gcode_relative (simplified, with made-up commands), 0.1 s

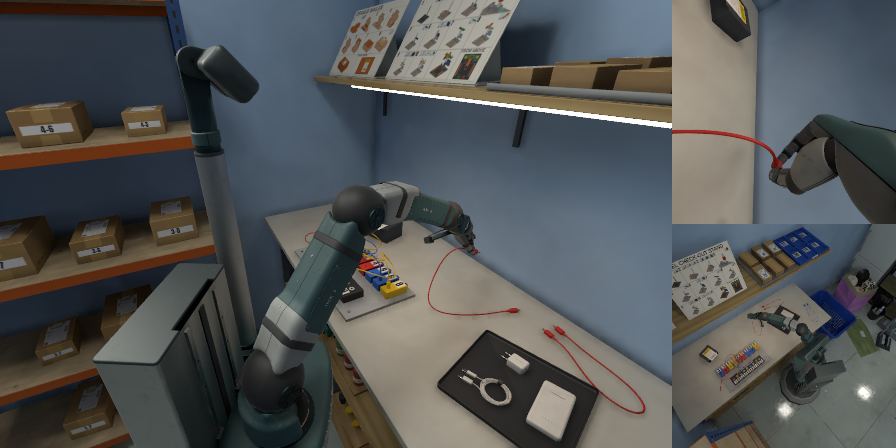R 564 515 197, 51 0 -86, 24 96 14, 1, tips 15 37 124, 16 60 125, 7 45 62. Base. Camera 219 -406 742, -8 89 -45, 100 7 -3

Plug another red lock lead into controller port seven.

G91 G1 X-20.2 Y2.7 Z13.0 A1.4 B2.5 C-1.2 S0.0
